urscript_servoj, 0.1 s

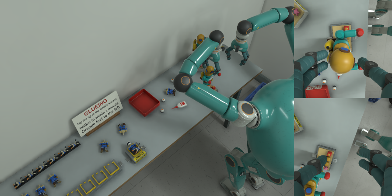R joints 150 51 -81 104 -56 93 59, 397 -13 240, 0 -2 -100, -88 -47 1, 58, tips 0 -38 146, 12 37 146, -12 37 147. L joints 133 69 -67 111 -64 103 -103, 435 137 221, 0 0 -100, -100 0 0, 54, tips 0 36 145, 12 -35 146, -12 -35 146. Torso joints 338. Base. Camera -356 1027 1475, 52 -31 -80, -54 -84 -3
servoj([2.6246, 0.8829, -1.4101, 1.8179, -0.9802, 1.6312, 1.0289]) # right
rq_move(138) # right
set_thumb([0.000, -0.038, 0.146]) # right
set_index([0.012, 0.037, 0.146]) # right
set_middle([-0.012, 0.037, 0.147]) # right
servoj([2.3148, 1.1976, -1.1651, 1.9341, -1.1188, 1.7993, -1.8025]) # left
rq_move(146) # left
set_thumb([0.000, 0.036, 0.145]) # left
set_index([0.012, -0.035, 0.146]) # left
set_middle([-0.012, -0.035, 0.146]) # left
set_torso([0.338])
set_base([0.000, 0.000, 0.0000])

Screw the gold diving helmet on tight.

rq_move(137) # right
set_index([0.012, 0.036, 0.146]) # right
set_middle([-0.012, 0.036, 0.147]) # right
servoj([2.3697, 1.2087, -1.2394, 1.9340, -1.1003, 1.7597, -1.3226]) # left
rq_move(144) # left
set_middle([-0.012, -0.036, 0.146]) # left
set_base([0.000, 0.000, 0.0001])
